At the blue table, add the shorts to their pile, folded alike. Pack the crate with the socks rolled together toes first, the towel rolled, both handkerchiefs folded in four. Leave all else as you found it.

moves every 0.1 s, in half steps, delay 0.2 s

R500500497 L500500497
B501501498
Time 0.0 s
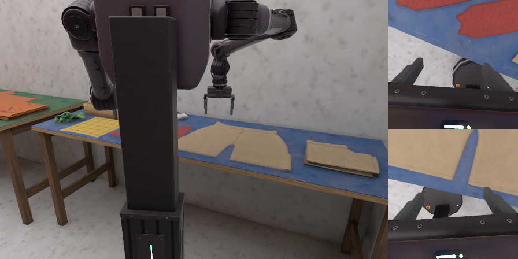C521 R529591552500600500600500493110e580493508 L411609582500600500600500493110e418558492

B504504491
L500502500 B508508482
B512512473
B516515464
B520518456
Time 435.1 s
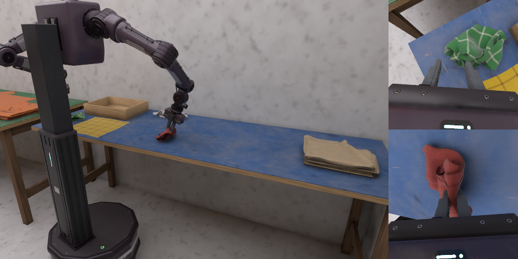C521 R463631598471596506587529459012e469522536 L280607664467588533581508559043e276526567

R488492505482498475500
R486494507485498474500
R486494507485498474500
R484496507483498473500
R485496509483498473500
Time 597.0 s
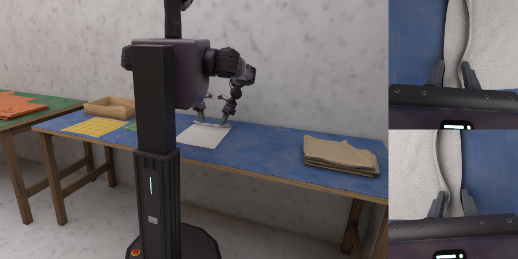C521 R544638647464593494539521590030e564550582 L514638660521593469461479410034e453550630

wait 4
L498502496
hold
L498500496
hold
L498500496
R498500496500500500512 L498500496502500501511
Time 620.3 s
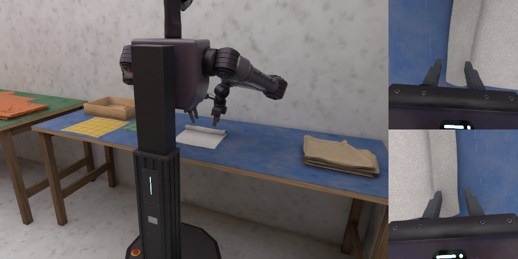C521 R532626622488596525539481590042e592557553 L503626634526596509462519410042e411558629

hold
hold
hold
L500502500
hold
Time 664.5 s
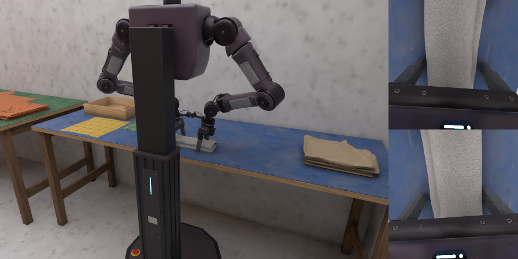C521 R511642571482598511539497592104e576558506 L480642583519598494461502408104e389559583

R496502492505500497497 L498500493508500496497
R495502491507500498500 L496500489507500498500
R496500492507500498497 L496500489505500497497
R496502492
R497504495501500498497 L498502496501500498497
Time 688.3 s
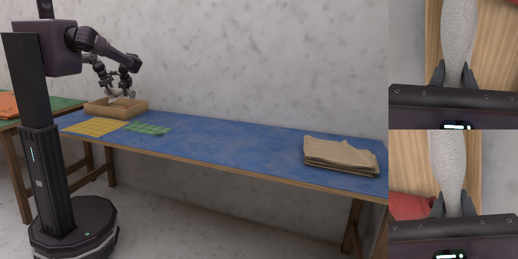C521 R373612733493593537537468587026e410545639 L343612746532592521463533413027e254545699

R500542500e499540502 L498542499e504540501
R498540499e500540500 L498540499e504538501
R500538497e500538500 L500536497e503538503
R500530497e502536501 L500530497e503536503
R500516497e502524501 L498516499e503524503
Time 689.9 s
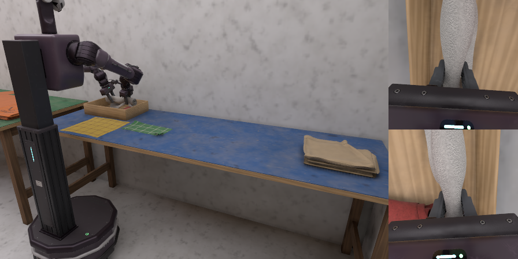C521 R374626735494592539537466586026e410559640 L344626748532592522463534414027e255560699

R505514512504500498500 L507512514
R505512512506500499500 L507512511503500500500
R507514511506500499500 L507512511506500499500
R505514509505500497500 L505514509507500498500
R504514508505500497500 L502514510505500497500
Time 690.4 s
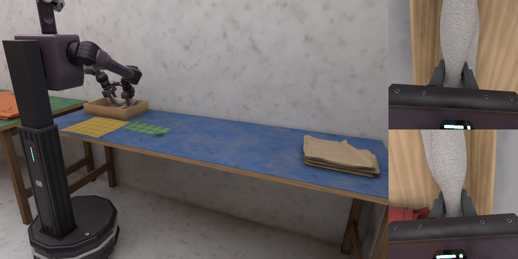C521 R376630739495591542537463585026e409560641 L347630752533591525463537415027e258561699

R505514509507500498500 L502514510505500497500
R505514509507500498500 L504514508507500498500
R505514507507500498500 L504514508507500498500
R502514507508500496500 L504514508508500496500
R502514507 L502514507
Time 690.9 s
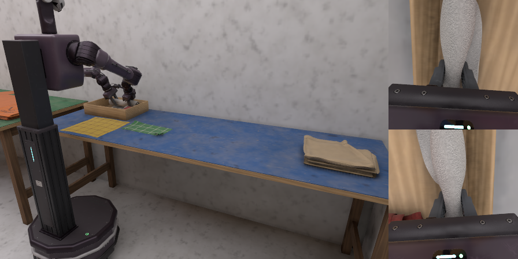C521 R378633742497589546536457583026e408561640 L348633755535589530464542417027e257562698

R502510504504500498500 L502510504504500498500
R502506504504500498500 L503508503504500498500
R503504500
hold
hold
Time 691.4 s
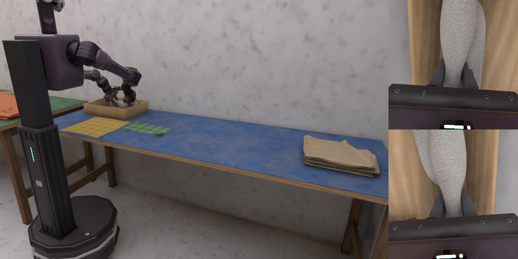C521 R378636744499587550535453581025e408562640 L349636757537587534465546419027e257563698

hold
R498500496503500500507 L498500496500500500506
R498498493501500498513 L498498493500500500511
R496498492500500500500 L496498492
R495496493500500500519 L496498492500500500517
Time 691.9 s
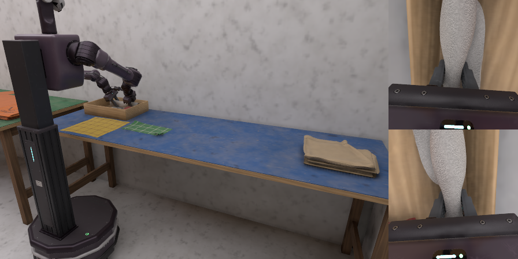C521 R378636743500586551535453581025e408563639 L348636756537587534465546419027e256563698

R496498492500500500500 L498498490
R496498492500500500509 L498496490500500500517
R496498489 L496498492
R496498489500500500508 L496498492500500500509
R498498490499500502500 L495498491
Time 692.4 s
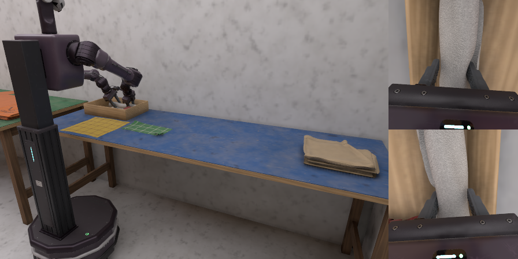C521 R377635742500586550535453581051e409563638 L348635754537587534465546419051e255563697

R498496490499500502508 L496498489497500500508
R496496489497500500500 L496496489
R495498491497500500509 L496496489499500502508
R493496489497500503500 L496498489497500503500
R496496489 L496496489
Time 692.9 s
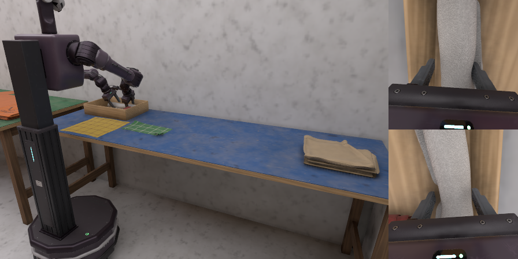C521 R376634739499587549535455582076e410563637 L346634752536587532464545418076e253563697

R498498493
hold
hold
hold
R501500498498500499500 L499498494498500499503
R500496500497500500506 L498496493497500500506
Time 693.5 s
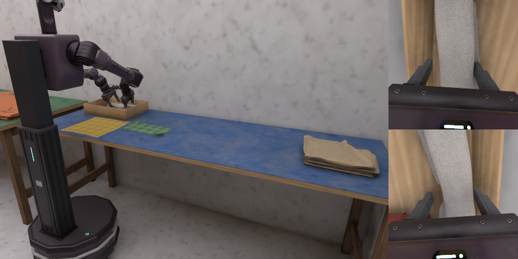C521 R376633738498588548536456582076e411563637 L346634751535588531464544418076e253563697

R500492500 L496494492
R500488500499500502500 L496488492499500502500
R500484497496500502500 L495482491496500502500
R498478493496500502500 L496476492496500502500
R498472490496500502500 L498474490496500502500
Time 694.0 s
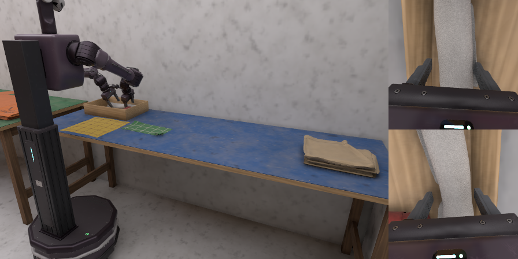C521 R376631738497589546536458583082e410562638 L345631749535589530464542417082e252562698

R497468487493500502497 L498470490495500503497
R493466484493500502500 L496466489493500502500
R490466481493500502500 L494464485493500502500
R490462474493500502500 L491460477492500504500
R487456469492498504500 L487458471492500504489
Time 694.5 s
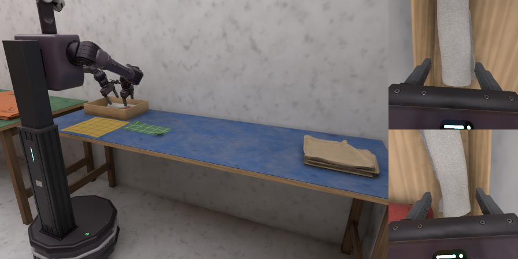C521 R375623735496591542537463585082e411559639 L344623747533591525463537415079e253559699

R485456462492500504500e511478506 L485454464492500504500e493468515
R482452456492500504483e518464507 L485450459492500504495e489452520
R478448448492500504500e522454505 L481448453491500505500e485446519
R478448445492500504494e522450505 L480448449491500505500e484446516
R481458453492500504500e517454504 L482456456e485452511
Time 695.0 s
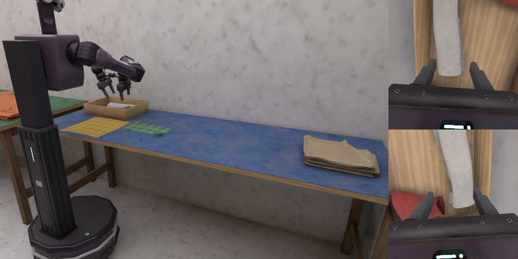C521 R371610726493593535538470588062e416552640 L341610738530594518462529412063e250550703

R485470464493500502500e513462503 L485470467496500502500e489462507
R492484478e506478502 L492486481496500502500
Re502492501 L498496493497500500497
hold
hold
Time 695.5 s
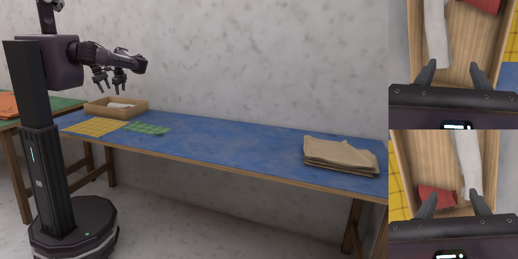C521 R367601716491595531538475589059e419544640 L337601729528595514462524411063e247542704

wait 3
R498502499
L500502497
Re498494499 Le503492500
R500502497e500488497 L500502497e501486498
Re498484496 Le500482497
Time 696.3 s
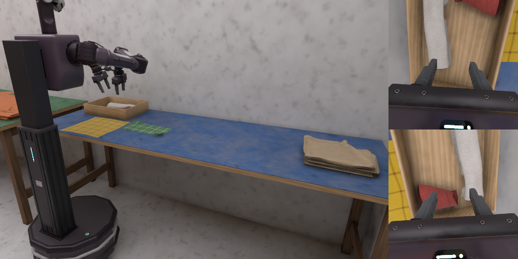C521 R366601717491595530538475589059e419543640 L337601729528595513462524411060e247541704

Re498484496 Le500482497
Re498482496 Le500480497
Re498480496 Le501480496
Re497478495 Le501476496
R500504497e497478495 Le501476496
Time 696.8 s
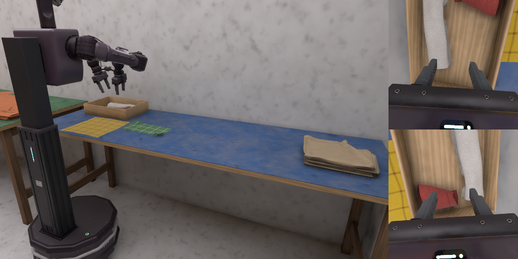C521 R367601717491595530538475589059e418539639 L337601729528595513462524411060e246536703

Re497478495 Le501476496
Re497476495 Le501476496
Re495476496 Le504476495
R500500497e495476496 Le504476495
R500500497e495476496 Le504476495
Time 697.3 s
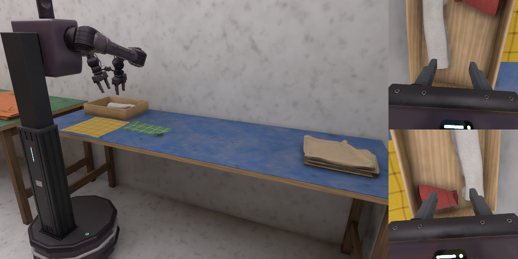C521 R367601717491595530538475589059e418532637 L337601729528595513462524411060e247529702

Re495478496 Le503478497
Re496484499 L500500497e504484498
Re497488500 Le504488498
R498498499e497490500 Le503490500
hold
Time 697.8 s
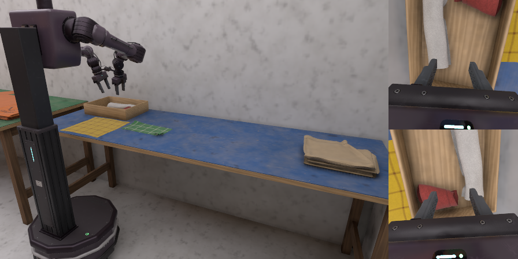C521 R367601717491595530538475589059e417527636 L337601729528595513462524411060e247524701

hold
hold
R501500498
hold
hold
R501500480497500500500 L493500484500500503500
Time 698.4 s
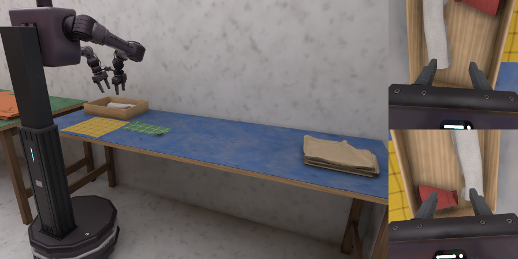C521 R366601717491595530538475589059e417526636 L337601729528595513462524411060e247523701

R503500458496500499497 L487500466499500504497
R504502439496500499500 L480502449499500504500
R507504423494500498500 L474502437498500506500
R506504417493502496500 L472504430496498507500
R506506417491502498497 L474506432496498507497
